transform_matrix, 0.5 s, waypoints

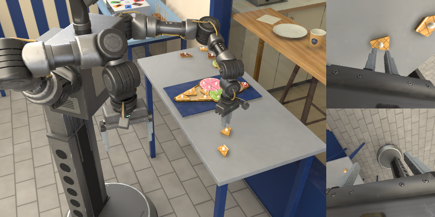R 410 -379 1285, 0 0 -100, -77 -64 0, 110. L 570 246 907, 0 0 -100, -47 -88 0, 20. Base. Camera 778 -1008 1945, -30 73 -61, 93 36 -3
right matrix: 0.636 -0.771 -0.002 0.410 -0.771 -0.636 -0.003 -0.379 0.001 0.003 -1.000 1.285; gripper: 0.110
left matrix: 0.880 -0.475 0.001 0.570 -0.475 -0.880 0.003 0.246 -0.001 -0.003 -1.000 0.907; gripper: 0.020
base: 0.000 0.000 0.000

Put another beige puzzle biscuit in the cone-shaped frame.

left matrix: 0.880 -0.475 0.002 0.578 -0.475 -0.880 0.003 0.242 0.000 -0.004 -1.000 0.878
